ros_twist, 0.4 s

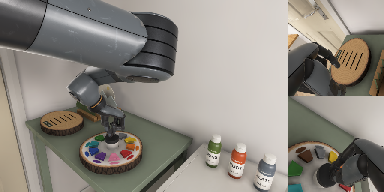R 451 68 91, -1 0 -100, 100 0 -1, 0, tips 17 39 124, 24 51 125, 6 44 75, -13 40 66. L 443 347 175, 0 0 -100, 94 -35 0, 24, tips 16 -19 123, 26 -74 125, 6 -44 75, -13 -40 66. Camera 204 -500 453, 53 78 -33, 83 -55 3

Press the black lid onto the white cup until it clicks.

right_twist: {linear: {x: -0.001, y: -0.001, z: -0.022}, angular: {x: 0.00, y: 0.00, z: 0.00}}
right_gripper: {position: 0.000}
right_thumb: {thumb_x: 0.004, thumb_y: 0.039, thumb_z: -0.018}
right_index: {index_x: -0.007, index_y: -0.048, index_z: -0.023}
right_middle: {middle_x: 0.000, middle_y: 0.000, middle_z: -0.007}
right_ring: {ring_x: 0.001, ring_y: 0.000, ring_z: -0.007}
left_twist: {linear: {x: 0.000, y: 0.000, z: 0.000}, angular: {x: 0.00, y: 0.00, z: 0.00}}
left_gripper: {position: 0.024}
left_thumb: {thumb_x: 0.000, thumb_y: 0.000, thumb_z: 0.000}
left_index: {index_x: 0.000, index_y: 0.000, index_z: 0.000}
left_middle: {middle_x: 0.000, middle_y: 0.000, middle_z: 0.000}
left_ring: {ring_x: 0.000, ring_y: 0.000, ring_z: 0.000}
